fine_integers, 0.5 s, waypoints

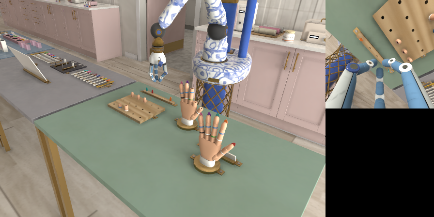R 359 -243 130, -1 -2 -100, 2 -100 2, 14, tips 0 -15 147, 13 8 146, -13 8 147. Base. Camera 1477 210 622, -82 -31 -49, -36 93 2
35932,-24304,12998,31261,371,-160,1401,0,-1499,14707,1314,758,14640,-1279,755,14675,0,0,0

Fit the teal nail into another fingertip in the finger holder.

29445,-32887,6015,31472,2227,-18,1426,0,-1521,14715,1252,729,14679,-1306,780,14690,20,-1,-1
